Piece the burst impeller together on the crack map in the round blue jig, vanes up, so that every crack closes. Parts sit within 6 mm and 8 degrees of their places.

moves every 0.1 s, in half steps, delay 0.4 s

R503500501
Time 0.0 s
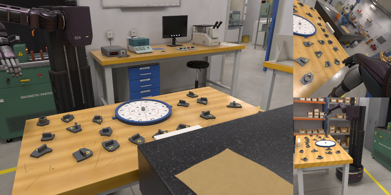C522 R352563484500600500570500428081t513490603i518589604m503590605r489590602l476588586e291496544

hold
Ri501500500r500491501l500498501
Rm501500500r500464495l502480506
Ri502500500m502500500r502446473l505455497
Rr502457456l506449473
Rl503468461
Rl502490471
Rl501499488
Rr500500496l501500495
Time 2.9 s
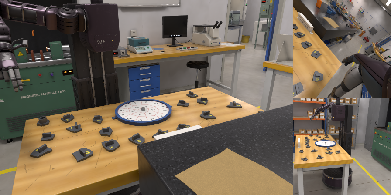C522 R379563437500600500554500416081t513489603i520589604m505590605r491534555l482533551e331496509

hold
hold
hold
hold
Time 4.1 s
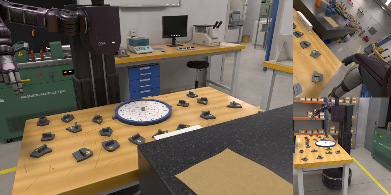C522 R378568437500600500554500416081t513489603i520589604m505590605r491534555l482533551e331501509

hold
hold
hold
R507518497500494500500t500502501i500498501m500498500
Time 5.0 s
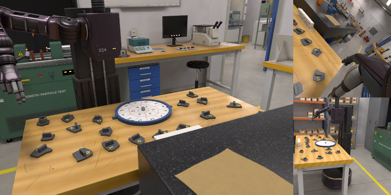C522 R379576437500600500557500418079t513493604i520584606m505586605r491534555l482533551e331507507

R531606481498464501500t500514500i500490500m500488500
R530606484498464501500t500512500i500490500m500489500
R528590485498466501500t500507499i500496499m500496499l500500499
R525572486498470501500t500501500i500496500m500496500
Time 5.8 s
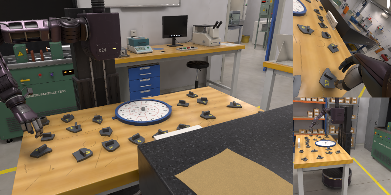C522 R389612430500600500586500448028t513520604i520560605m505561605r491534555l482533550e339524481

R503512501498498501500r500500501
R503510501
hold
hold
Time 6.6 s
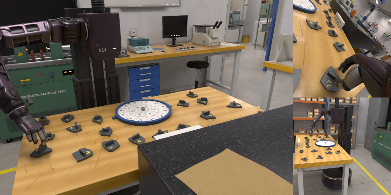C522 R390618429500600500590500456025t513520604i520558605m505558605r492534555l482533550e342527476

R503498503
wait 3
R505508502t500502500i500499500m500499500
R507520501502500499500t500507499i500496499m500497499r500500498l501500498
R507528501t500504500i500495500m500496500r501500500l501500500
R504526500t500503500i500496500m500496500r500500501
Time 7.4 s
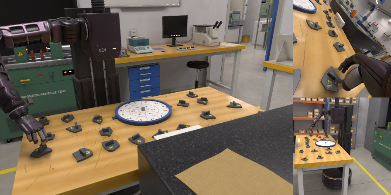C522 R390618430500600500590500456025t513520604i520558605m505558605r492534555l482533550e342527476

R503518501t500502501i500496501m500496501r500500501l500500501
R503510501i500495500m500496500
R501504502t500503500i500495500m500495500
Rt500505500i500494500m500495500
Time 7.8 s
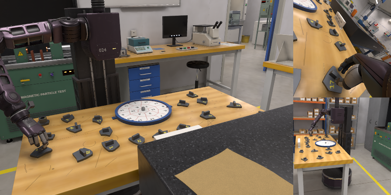C522 R391623430501600501590500456016t513525604i520554605m505554605r492534555l483533550e344529473

Rt500505500i500494500m500495500
Rt500499500i500496500m500495500
Rt500504498i500497498m500499499
Rt501510497i499496498m500498498r500500498l500500499
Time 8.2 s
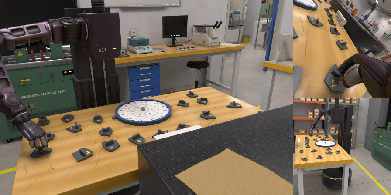C522 R391624430501600500590500456009t513527605i520548606m505549605r492534556l482533550e345529472

Rt501516495i499495498m500497498l501500498
R503492501500498500500m500495498r500500497
R504480500500492500500t501513496i498493498l501500498
R508466503500482500500i498493497m499494497r500500498l500500498
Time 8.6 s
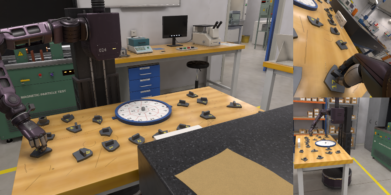C522 R391624430500600500590500456007t513527605i520546605m505547605r492534555l482533550e345529472

R515452508501468502500t502512496r500500498l500500498
R528444518501456502500r500500498l500500498
R541442527500444500500
R555454534500436500500r500500498l500501498
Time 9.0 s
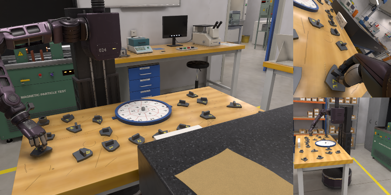C522 R391622430501600501592500461006t512529604i520547606m506548605r492534552l483533547e344528473

R567472540500430500500
R574488545500426500500
R577496546500426500500r500501498l500501499
R577498548500426500500
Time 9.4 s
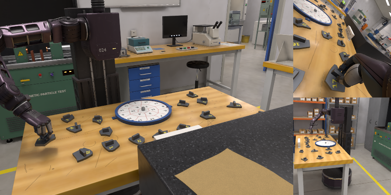C522 R398611434500600500600500495006t513529604i520547606m505548605r492534550l482533545e343527474

R577500546500426500500e559514442
R575500547500426500500e569510439
R577498546500426500500r499501499l500501499e576512440
R575498547500426500500e580514445
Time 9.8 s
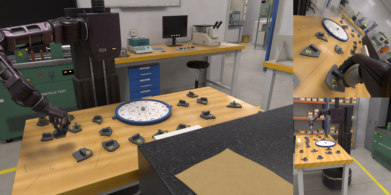C522 R410610442500600500593500538006t513529604i520547606m505548605r492534548l482534544e348529468

R575498547502428499500
R575498547500428500500
R575498547500426500500
R575500547500426500500
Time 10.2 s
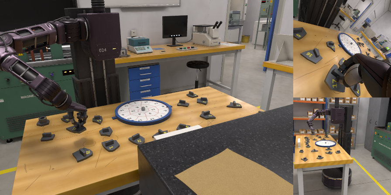C522 R427610452500600500558500582006t513529604i520547606m505548605r491535547l482535543e365532454

R575500547500428500500e621512470
R576498549500426500500e632498476
R576498549500428500500e643480484
R576498549500426500500e650472496
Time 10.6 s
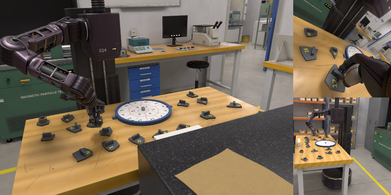C522 R441610460500600500512500599006t513529604i520547606m505548605r491535547l482535543e384535445

R574498545500428500500e651470512
R573498548500426500500e647474527
R573498548500426500500e638480540
R574498550500426500500e633488553
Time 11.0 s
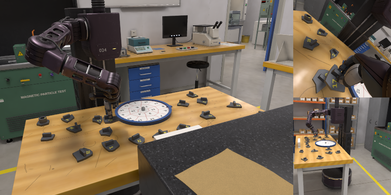C522 R456610469500600500462500593006t513529604i520547606m505548605r491535547l482535543e412533442

R576498549499426498500e626486563
R570498547499430498500e610488566
R561498540500438500500e596486568
R547500531500450500500e574490560
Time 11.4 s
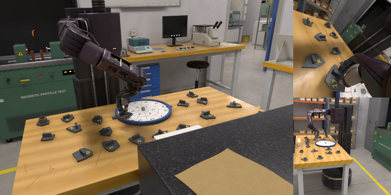C522 R468610477500600500427500568006t513529604i520547606m505548605r491535547l482535543e433530446

R534506522499462498500e553490548
R520512515499476498500e532502531
R510514508499488498500e517506518
R503514503500494500500e509512509
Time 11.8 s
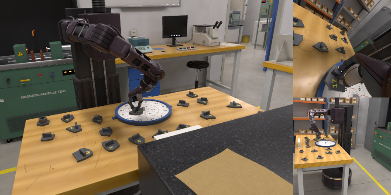C522 R482610486499600500403499525006t513529604i520547606m505548605r491535547l482535543e459527461

R501512502500498500500e504512505
R499508503
hold
hold
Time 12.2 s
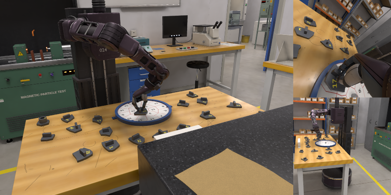C522 R485612487500600500401500514006t513529604i520547606m505548605r491535547l482535543e463527465

hold
hold
hold
R498500501
hold
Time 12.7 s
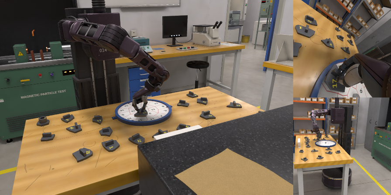C522 R485614487500600500401500513006t513529604i520547606m505548605r491535547l482535543e464529466

R496500502
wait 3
R499502512499502498500
R498506519498506496500e497512497
R497516517e494526496
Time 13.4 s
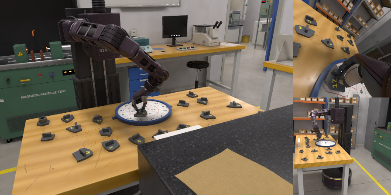C522 R485614487500600500401500513006t513529604i520547606m505548605r491535547l482535543e463529466

R499526507e492538497
R499530503
R500526500
R498518501
R498512501
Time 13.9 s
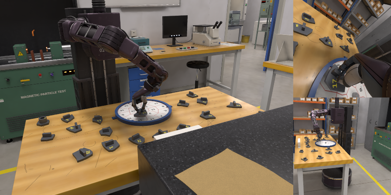C522 R485616490502600499401502516006t513529604i520547606m505548605r491535547l482535543e463531465

R497508499
R497506497t502509497i499495498m500495498r500501500
Rt501503499i500498499m500499499
Rt500499500i500502500m500502500r500499500
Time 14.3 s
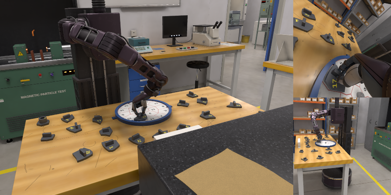C522 R485621490502600500401502516006t513529604i520547606m505548605r491535547l482535543e462537466

Rt500498500i500504500m500504500r500499500
Rt500496500i500506501m500506501
Rt500496500i500508501r500500503l500499503
Rt500496500i500508500r500499503l500499502
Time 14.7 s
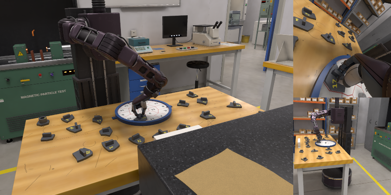C522 R484622489502600499401502516007t512528605i520546605m505547605r491536547l482535543e462537466

Rt500499500i500508500m500502500r500499506l501498504
Rt500501500m500502500l500499502
Rr500500502l501498503
Ri501502500m500502500r500500502l501499502
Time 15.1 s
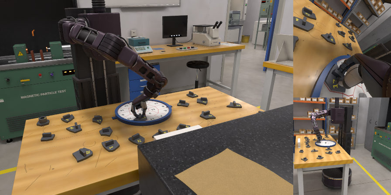C522 R484622489502600499401502516014t512524605i520550605m505552605r491535548l482535543e462537466

Ri501501500l501499502
Rt501504499m500499500r500500502l500500502
Rt501509498i499497500m500496499r500501500l500501500
R500492500t501513496i499494499m500494498r500500497l500501498
R500476500r500500497
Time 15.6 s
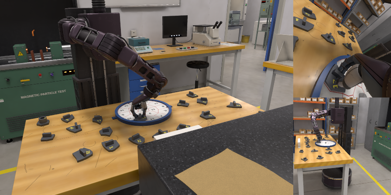C522 R484622489502600499401502516020t512524605i520557605m505555605r492534554l482532548e462537466

R496462495500504500500t500495501i500499500m500503501r500500501l500500502
R489456485500508500500t500492502r500500502l500500501e485462478
R480464465500516500500t500486502i501506501m500508501l500500501
R469480444500526500500t500492501m500505501r500500501l500500501
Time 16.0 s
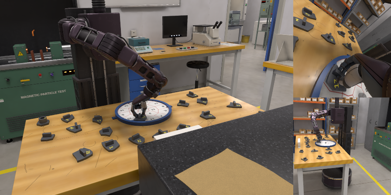C522 R484620489502600499401502516008t512531603i519552604m505551604r492534552l482533547e461536465

R458494425501534502500t500497500m500503500r500500501e442484452
R449500409501540502500i500501500e433488450
R444500398501544502500e424492449
R441500397500544500500e421498453
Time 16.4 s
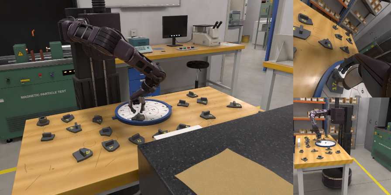C522 R482614484502600499403502523022t513521605i520556605m505557605r492534554l482533549e459531461

R440500395500544500500e420498460
R441500397499544503500
R447500405501542502500
R453500418500538500500e458502484
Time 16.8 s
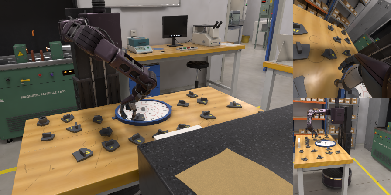C522 R472614466501600500413501549025t513520604i520558605m505558605r492534555l482533550e446528452

R463504434500532500500e474500492
R474508455498524501500e489506496
R486514474498514501500e496512500
R494516487498508501500
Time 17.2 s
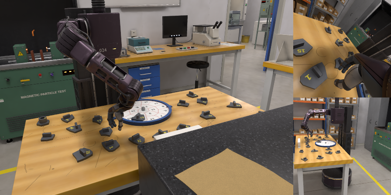C522 R461614447500600501430500572025t513520604i520558605m505558605r492534555l482533550e431529445

R498516496
R498512501
R501508502
hold
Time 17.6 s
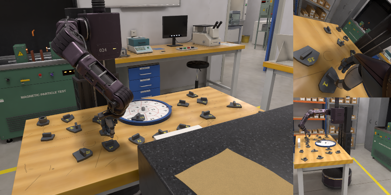C522 R456616438500600500442500581025t513520604i520558605m505558605r492534555l482533550e428531444

hold
hold
R499498503
hold
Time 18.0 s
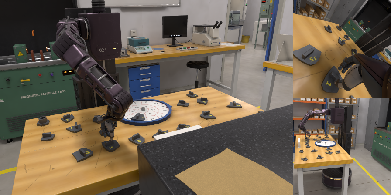C522 R455619437500600500442500582025t513520604i520558605m505558605r492534555l482533550e428533444

R499504503t500503500i500499500m500499500
R500516504500498500500t501508498i499497499m500497499r500500499l501500499
R500524504t500505500i500495500m500495500r500500501l501500500
R501526502t500503500
R501524502t499501501m500496501r500500501l500500501
R501516502t500503500i500496500m500496500
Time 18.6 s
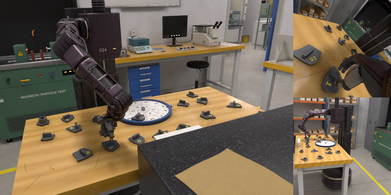C522 R455619437500600500442500582023t513522604i520558605m505558605r492534555l482533550e428534445

Rt500503500i500495500m500495500
R501502502t500504500i500495500m500495500
Rt500504500i500495500m500495500
Rt499500500i500498500m500499500
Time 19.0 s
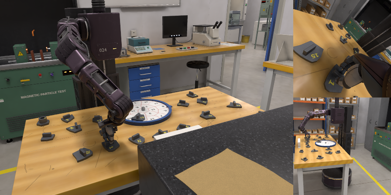C522 R455624438500600500442500581014t513526604i520553605m505552605r492534556l482533550e429538446

Rt500505498i499498499m500498498r500500499l500500499
Rt501510496i499497498m500497497r500500497l500500498
Rt502513495i499496498m500495497
R499496503t502512496i499495498l501500498
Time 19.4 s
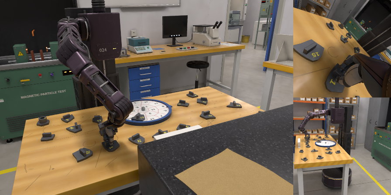C522 R455625438500600500442500581007t513528605i520548606m505548606r492534556l482533550e429538446

R499486503500506500500t501510497r500500498l501500498
R502474504500512500500r500500498
R509458514500524500500r500500498l500500498e484460490
R517448527500534500500e474454488
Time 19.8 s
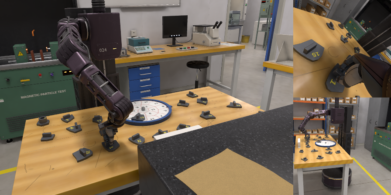C522 R455625437500600500442500581006t513530604i520548605m506548605r492534553l482533548e429538446

R529442548498548501500r500500498l500500498e462462485
R539444566500558500500e458468486
R553446586500566500500e456470490
R561448598500568500500r500501498l500501498e456488492
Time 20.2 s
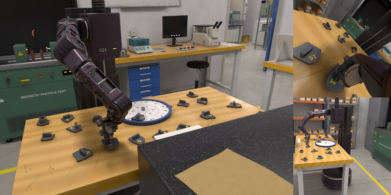C522 R456621438500600500448500585006t513530604i520548605m506548605r492534552l483533547e427535445

R564454605502570499500e462502494
R566462604502570499500e474498497
R563476598502566499500e500492500
R557490590502556499500r499501499l500501500e523484502
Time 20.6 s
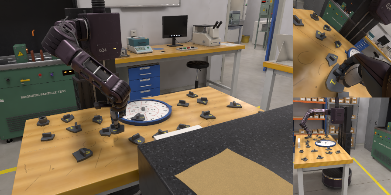C522 R464609452500600499488501599006t513530604i520548605m506548605r492534550l482533545e418527442

R546498576501544497500e530480504
R532500556501532497500e526486503
R519498531501518497500
hold
